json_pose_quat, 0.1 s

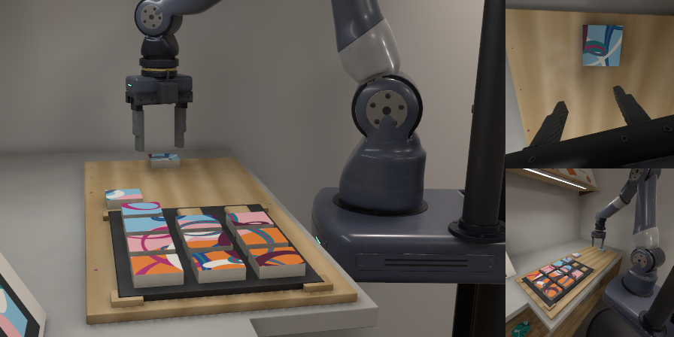R 451 -84 71, 0 1 -100, -86 -51 -1, 67. Camera 323 1143 338, -3 -97 -25, -100 3 2
{"arm": {"position": [0.451, -0.084, 0.071], "rotation": [0.005, -0.870, 0.493, 0.003], "gripper": 0.067}}

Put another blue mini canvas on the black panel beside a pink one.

{"arm": {"position": [0.451, -0.138, 0.065], "rotation": [0.002, -0.806, 0.592, 0.004]}}
